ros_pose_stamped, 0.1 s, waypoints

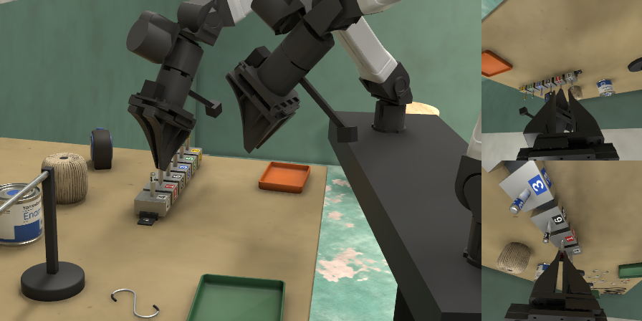R 504 -5 70, 31 37 -87, -76 64 0, 7. L 358 98 141, 55 -32 -77, 51 86 0, 23. Camera 419 1121 461, -4 -95 -32, -100 2 4
right_pose: {position: {x: 0.5044, y: -0.0055, z: 0.0695}, orientation: {x: -0.408, y: 0.877, z: 0.106, w: 0.229}}
right_gripper: {position: 0.0067}
left_pose: {position: {x: 0.3585, y: 0.0982, z: 0.1413}, orientation: {x: 0.248, y: 0.908, z: -0.088, w: 0.325}}
left_gripper: {position: 0.0234}

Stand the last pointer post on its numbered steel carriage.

right_pose: {position: {x: 0.5030, y: -0.0035, z: 0.0695}, orientation: {x: -0.197, y: 0.948, z: 0.050, w: 0.247}}
right_gripper: {position: 0.0000}
left_pose: {position: {x: 0.3588, y: 0.0989, z: 0.1410}, orientation: {x: 0.252, y: 0.908, z: -0.092, w: 0.323}}
